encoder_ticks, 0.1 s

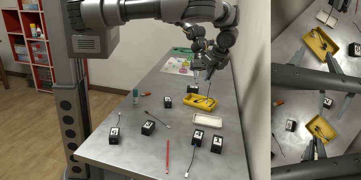R joints 98 17 -109 77 -64 28 36, 575 -97 171, -16 30 -94, 88 47 0, 9. L joints 86 20 -111 82 -30 14 71, 594 13 103, 5 -64 -77, -100 -8 0, 60. Torso joints 768. Base. Camera 303 -981 512, -6 90 -43, 100 7 0
3161,2240,809,2921,1323,2364,2460,9,3024,2276,787,2977,1709,2206,2859,60,768,0,0,2048

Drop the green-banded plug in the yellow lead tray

3162,2245,810,2927,1324,2362,2461,0,3025,2274,787,2977,1708,2204,2861,60,768,9,0,2084
